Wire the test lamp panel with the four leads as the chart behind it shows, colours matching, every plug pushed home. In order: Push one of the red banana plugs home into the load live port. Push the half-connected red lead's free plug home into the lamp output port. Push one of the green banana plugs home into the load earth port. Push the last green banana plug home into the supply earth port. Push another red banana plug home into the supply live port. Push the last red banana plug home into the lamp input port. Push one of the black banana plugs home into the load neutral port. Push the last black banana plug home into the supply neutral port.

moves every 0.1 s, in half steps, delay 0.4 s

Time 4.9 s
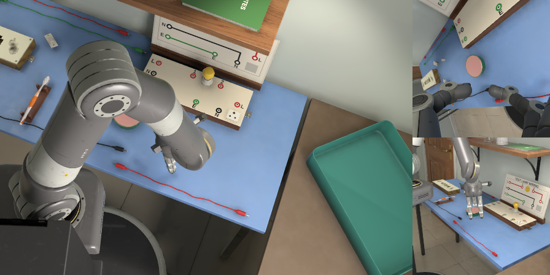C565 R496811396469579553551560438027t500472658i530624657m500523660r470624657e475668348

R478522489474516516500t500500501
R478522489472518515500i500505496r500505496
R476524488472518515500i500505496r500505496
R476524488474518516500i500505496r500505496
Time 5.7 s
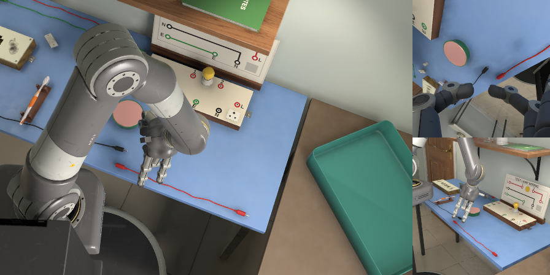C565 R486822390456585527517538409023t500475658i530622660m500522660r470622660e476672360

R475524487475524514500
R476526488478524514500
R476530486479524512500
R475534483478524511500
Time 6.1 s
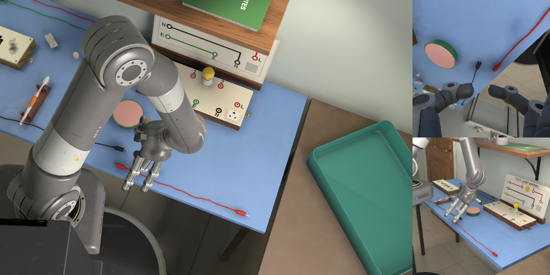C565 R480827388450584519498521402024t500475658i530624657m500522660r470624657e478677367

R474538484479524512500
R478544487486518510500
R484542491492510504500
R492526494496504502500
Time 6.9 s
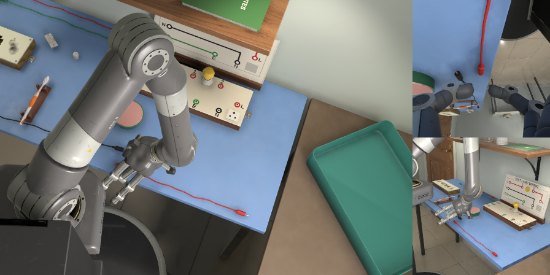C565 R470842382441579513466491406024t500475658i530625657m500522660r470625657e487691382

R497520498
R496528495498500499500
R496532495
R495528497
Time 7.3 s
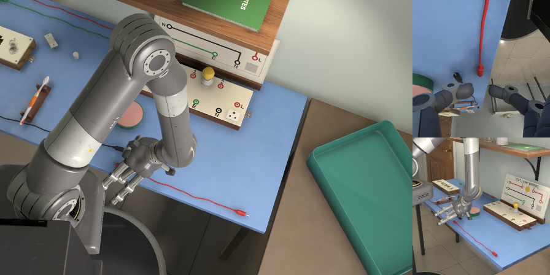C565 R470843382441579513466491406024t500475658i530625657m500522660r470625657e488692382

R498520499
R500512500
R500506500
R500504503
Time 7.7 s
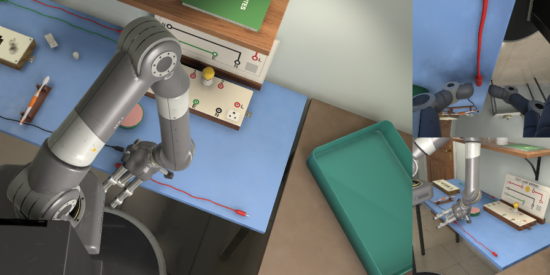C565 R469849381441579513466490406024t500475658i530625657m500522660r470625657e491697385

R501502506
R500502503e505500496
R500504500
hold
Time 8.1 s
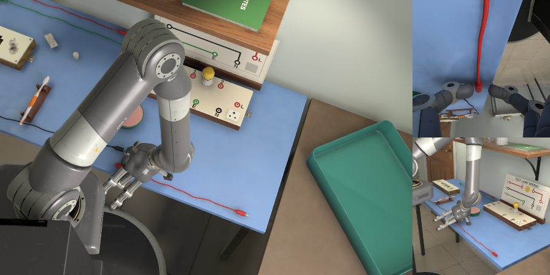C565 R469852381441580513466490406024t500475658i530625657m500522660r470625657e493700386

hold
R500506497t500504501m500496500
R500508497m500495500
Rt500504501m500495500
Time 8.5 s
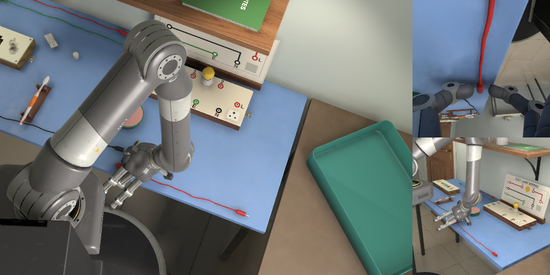C565 R469852381441580513466490406024t500475657i530625657m500522660r470625657e494701386

Rt500503501m500495500
Rm500495500
Rt500503501m500495500
Rt500503501m500495500
Rt500503501m500495500
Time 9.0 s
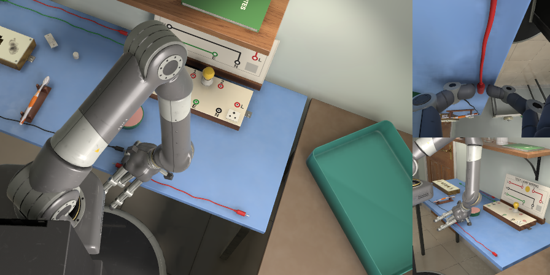C565 R469853382441580513466491406017t500478657i530625657m500519660r470625657e494701386

Rt500499501m500499499
Rt500504498i500496503m500491494r500496503
Rt500509495i500493506m500483489r500493506
Rt500513493i500493506m500478485r500493506
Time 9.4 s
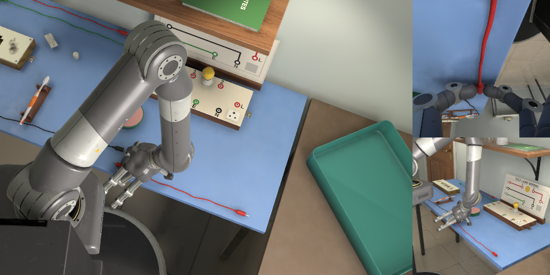C565 R469853382441580514466491406009t500481657i530625657m500513660r470625657e494701385

Ri500505495r500505495
hold
Ri500507494r500507494
hold
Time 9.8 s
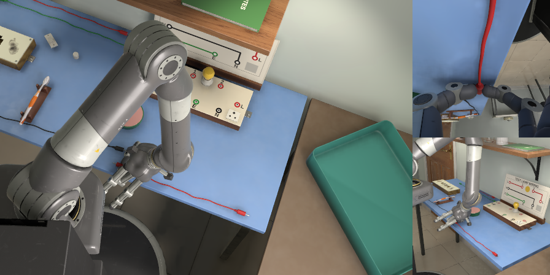C565 R469853381441580513466491406007t500481656i530621660m500511659r470621660e494701386

hold
hold
hold
hold
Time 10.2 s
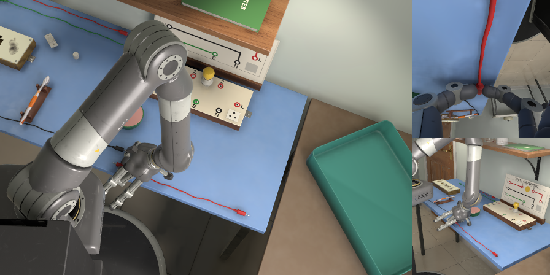C565 R469853381441580513466491406007t500481656i530624657m500511659r470624657e494701386

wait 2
R500498497
R500490500500498500500
R508474510501498496500
R518462520500498490500
R533462533499496480500
R545470544500494473500
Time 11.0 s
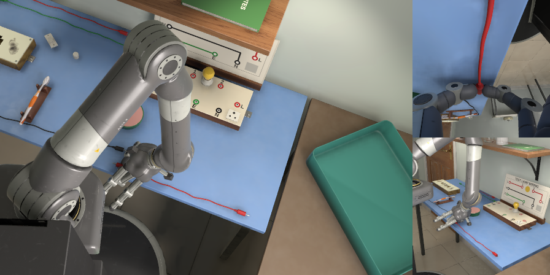C565 R469852381441580513467491406006t500481656i530626655m500511660r470626655e494701385

R553476547499492467500
R555482546500490466500
R554484545500490466500
R555486544500492466500
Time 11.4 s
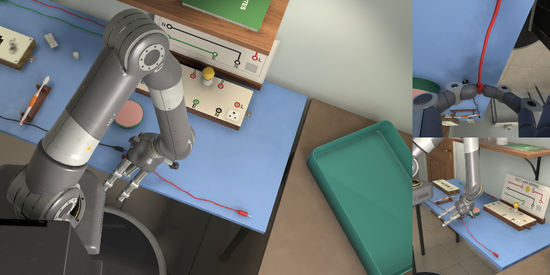C565 R474846385448585512468494406006t500481657i530626655m500511660r470626655e485692384

R555488544498492464500
R556488542498490464500
R558488543499490463500
R557488540499490463500
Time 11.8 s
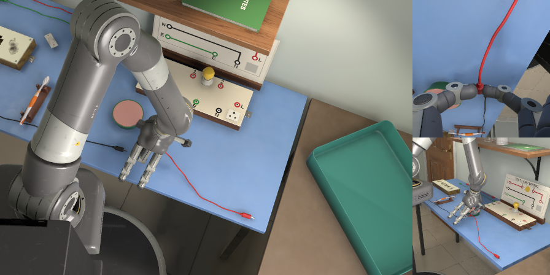C565 R486841395470595508474500404006t500481657i530626655m500511660r470626655e471684385

R557490540500488466500
R557490540500488466500
R558488539498490464500
R560488537498490464500
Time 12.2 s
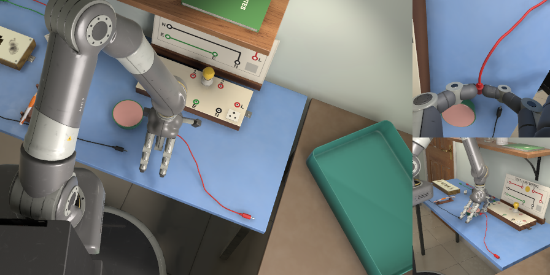C565 R500839405496600506481505402006t500481657i530626655m500511660r470626655e460682387

R560490537498488464500
R562490537500488466500
R562488537500486466500
R563488535500486466500
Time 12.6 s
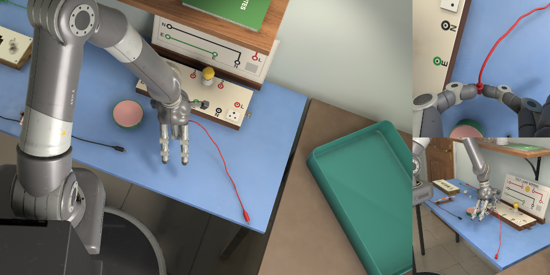C565 R515835415524597506493508401006t500481657i530626655m500511660r470626655e451684392

R565488536501488464500
R565490533500488466500
R566488534500486466500e506536529
R569490534501486467500e514538529
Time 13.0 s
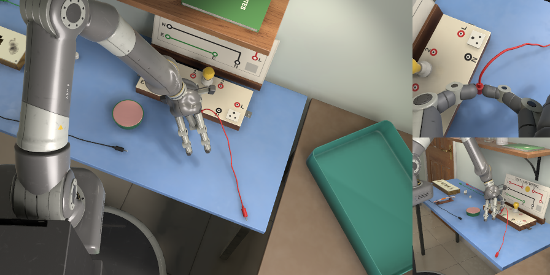C565 R528833422544589508504507400006t500481657i530626655m500511660r470626655e445689398

R572494533501486467500e525542527
R570500530502486470500e532546527
R555516522501490478500e532546527
R538528515501494488500e530544524
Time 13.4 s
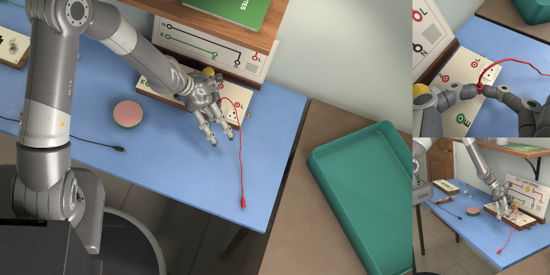C565 R545829432566573515517504402006t500481657i530626655m500511660r470626655e445696404

R521530505e520534517
R506526499e513522509
Re507512505
R500504497
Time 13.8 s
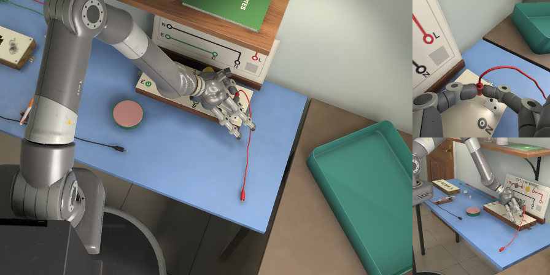C565 R559830438577560521526501403006t500481657i530626655m500511660r470626655e451705410

hold
hold
R503512500495500494500
R504520501490500490500
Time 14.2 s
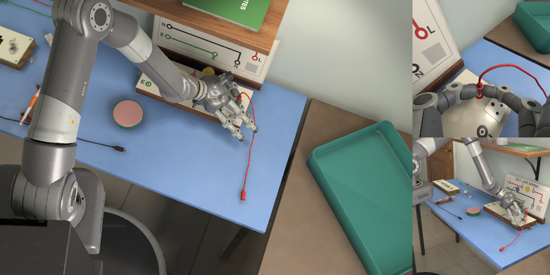C565 R560834438578559522527501404006t500481657i530626655m500511660r470626655e454710412

R502518501
R500510500
R501506498
R500508500
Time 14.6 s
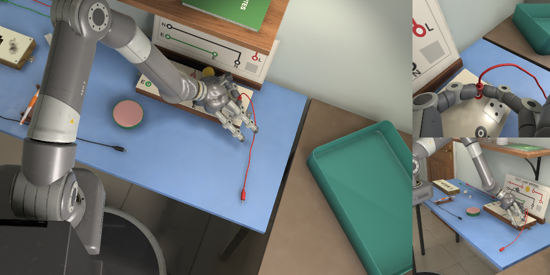C565 R561836438579558520527497404006t500481657i530626655m500511660r470626655e452712414

hold
hold
hold
hold
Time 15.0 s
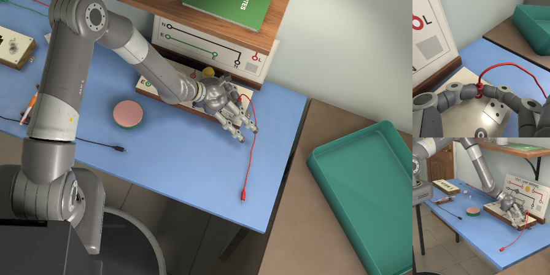C565 R561838438580557519526495404006t500481656i530626655m500511660r470626655e450717416

hold
hold
hold
hold
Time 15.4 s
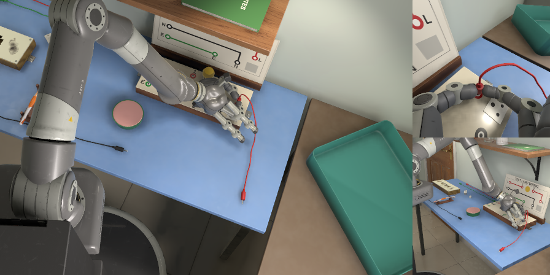C565 R561838438580557519526495404006t500481657i530626655m500511659r470626655e450717416

R501500498498500499500
R501494498500500500500
R500494500502500504500
R500496500504500508500
R500500500503500507500
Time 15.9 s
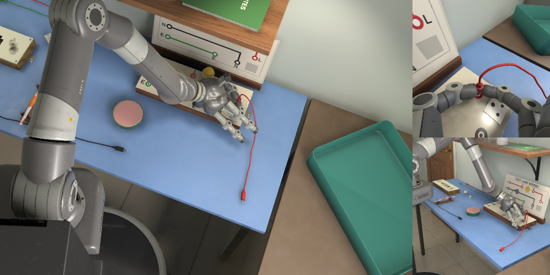C565 R561838438580557519526495404006t500481657i530626655m500511660r470626655e450717416

R500506500
R499508502
R500508500
hold
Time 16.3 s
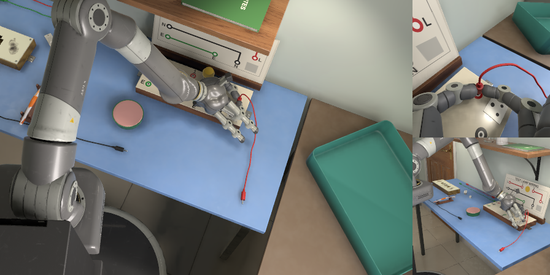C565 R561837438579558520527497404006t500481657i530626655m500511660r470626655e453715415

hold
hold
hold
hold
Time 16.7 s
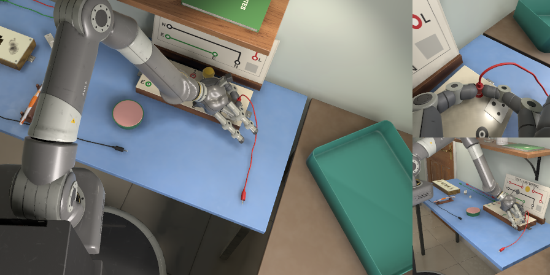C565 R561839438578559520527498404006t500481657i530626655m500511659r470626655e454715415

hold
hold
hold
hold
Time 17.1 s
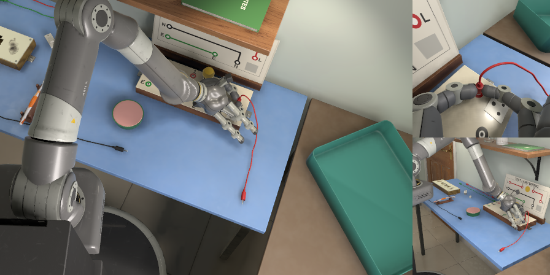C565 R561839438578559520527498404006t500481657i530626655m500511659r470626655e454715415

hold
hold
hold
R500506500
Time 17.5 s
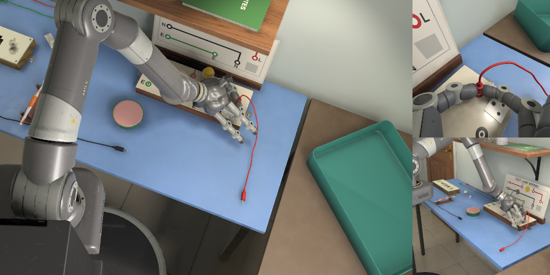C565 R561839438578559520527498404006t500481657i530626655m500511659r470626655e454715415

R500508500
R501510498
R501508498
hold
hold
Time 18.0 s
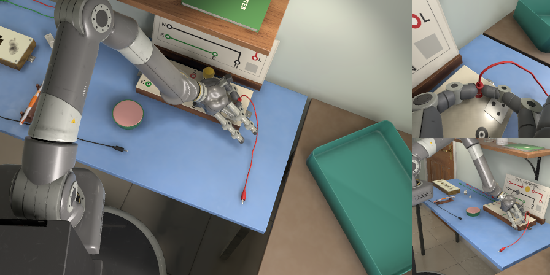C565 R561839438578559520527498404006t500481657i530626655m500511659r470626655e454715415

hold
Rt500507496m500488492
R500500500t500501500m500499500
R500492500t500499500m500501500
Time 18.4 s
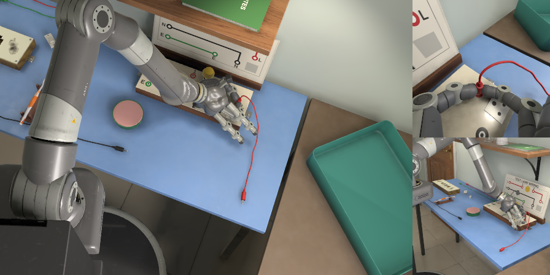C565 R561840438578559520527498404006t500481657i530626655m500511659r470626655e454716415

R500484500t500497500m500503500
R502478501
R503480502
R503486502t500502500i500499501m500503500r500499501
Rm500503500
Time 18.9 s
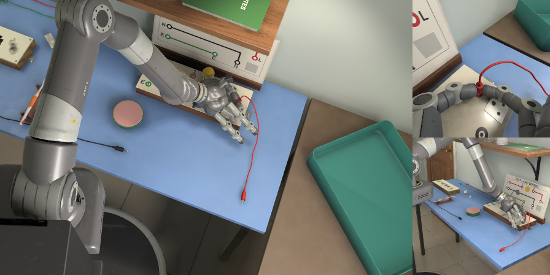C565 R561839438578559520527498404008t500480657i530626655m500511660r470626655e454715415

Rt500503501
Ri500499501r500499501
Rt500504501m500496501
R500500503t500505500
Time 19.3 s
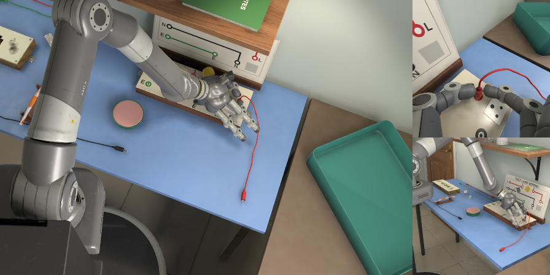C565 R561835438578559520527498404012t500479657i530626656m500514659r470626656e453712414

R504500505t500505500m500495500
R503502502t500499500m500495500
Rm500495500
R498504499t500503498i500499501m500494497r500499501
R498508499t500510495i500495504m500487491r500495504
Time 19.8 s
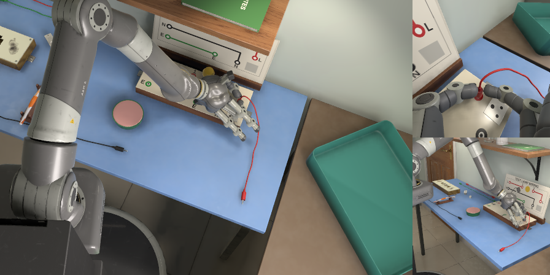C565 R561835439578559520527498404007t500483658i530625657m500513660r470625657e453712414

R498520499t500515492i500491507m500481486r500491507
R498532496t500516491i500492506m500478484r500492506
R496538495i500492506r500492506
R496538495i500492505r500492505
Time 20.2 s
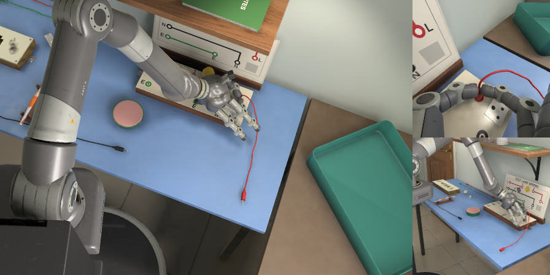C565 R562835439578559520527498404001t500484658i530625657m500508660r470625657e453713414

R497540493i500492505r500492505
R496536492i500492505r500492505
R496524495i500492505m500477485r500492505
R498510496i500492505r500492505
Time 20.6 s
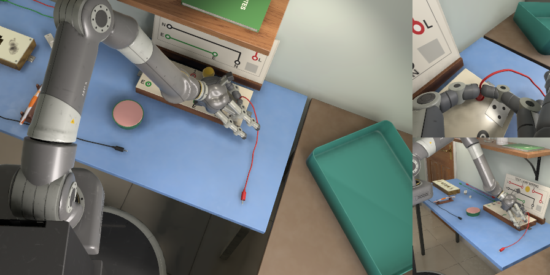C565 R562837439579558521527499404001t500485656i530615665m500509660r470615665e454715415

R500504497i500491504r500491504
R500498497
Ri500495502m500477484r500495502
hold
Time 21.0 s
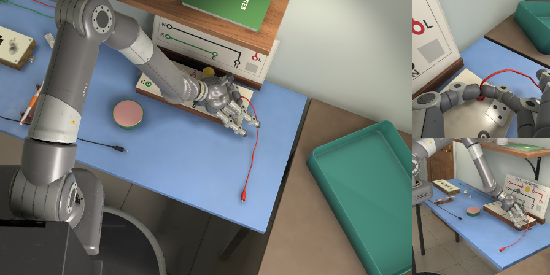C565 R562837439578559521527499404000t500486656i530605671m500510660r470605671e455714414

hold
Rt500513493i500502499m500479486r500502499
R500502497t500504497i500513494m500492493r500513494
Rt500493501i500522487m500507498r500522487
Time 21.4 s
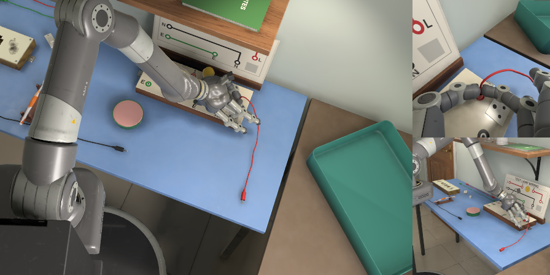C565 R561837439578559520527498404000t500486657i530596675m500509660r470596675e454713414

R498498496t500489501i500521487m500513500r500521487
R484486488t500488501i500516489m500515501r500516489
R475474477497500500500t500490501i500510492m500509501r500510492
R485468455492498504500t500497500
R501470440484494508500i500503497r500503497
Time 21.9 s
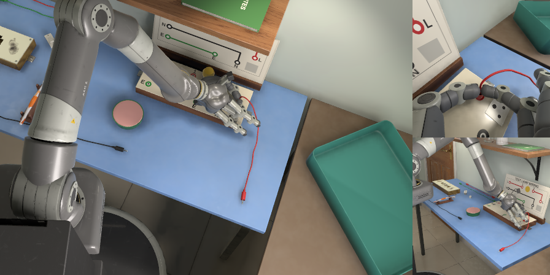C565 R561837439578559520527498404001t500485657i530607670m500510659r470607670e454714414

R513478440478492514500
R514486449473490518500i500503497m500499500r500503497
R515490454472488519500
R516492457472488519500t500501500
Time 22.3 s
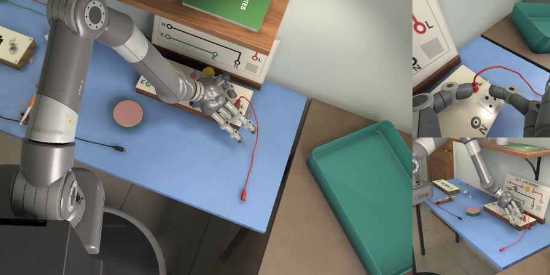C565 R558832433577561519527495404026t500474658i530622659m500523660r470622659e452707411

R514494459472488519500
R510496461473490520500
R513498460473490520500
R513500460473488520500
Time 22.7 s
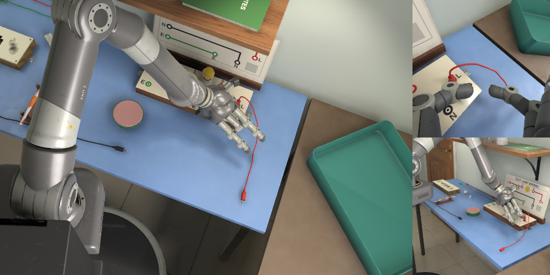C565 R560829421568573512536481409025t500475658i530622659m500523660r470622659e458697403

R512500462475488522500
R510500461474488523500
R510502458474486523500
R509504460477486523500
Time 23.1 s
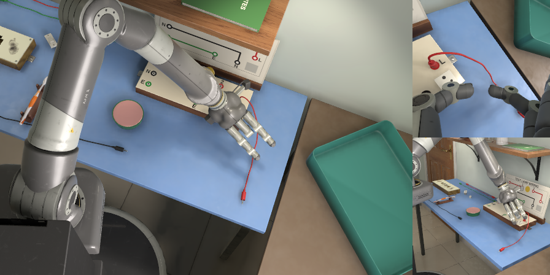C565 R562828413557582503546471416024t500475658i530622659m500522660r470622659e462694399

R509504460477486523500
R509504460477486523500
R509504460478486524500
R507506459478486524500
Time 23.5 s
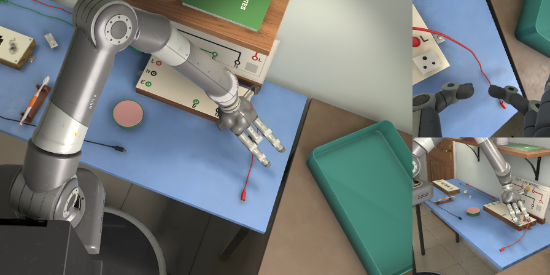C565 R564829402541591489562464430023t500475657i530622659m500522660r470622659e469694396

R507508456478484524500
R506510457480484525500e544520487
R504512456481484523500
R506514453481482523500
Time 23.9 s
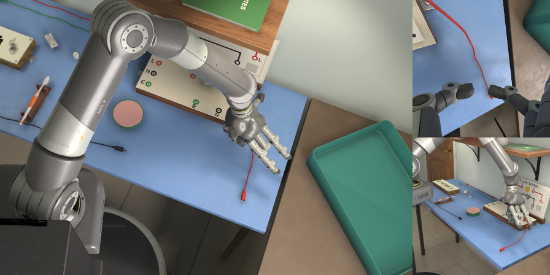C565 R566830393526594477575465444023t500475657i530622659m500522660r470622659e478697394

R502516455483480525500
R500518451484480523500
R499524446482480522500
R498530447483482520500
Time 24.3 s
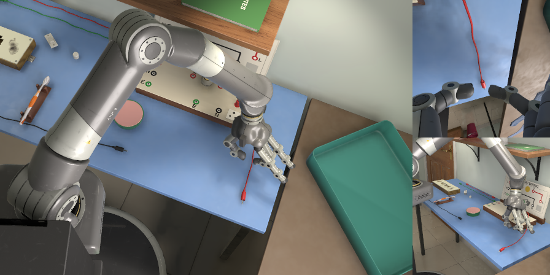C565 R567832382512593465587473459023t500475657i530622659m500522660r470622659e487701392

R498536457491486513500
R496536468495492507500
R495524482
hold
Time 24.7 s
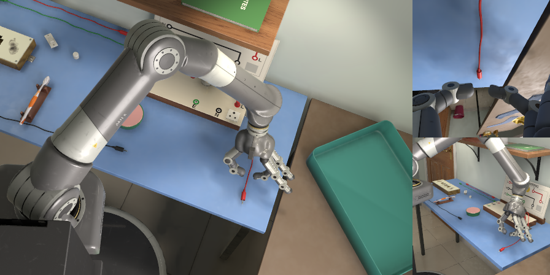C565 R566836371502589454596486477023t500475657i530622659m500522660r470622659e494707391

hold
hold
R502508501
R502520501
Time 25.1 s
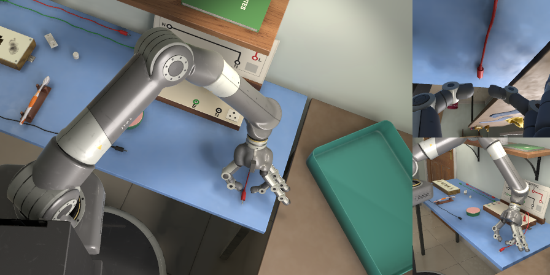C565 R566843364499586449598492484023t500475657i530622659m500522660r470622659e498712391

R500528500500500497500
R500530500
R500526500
R500522500
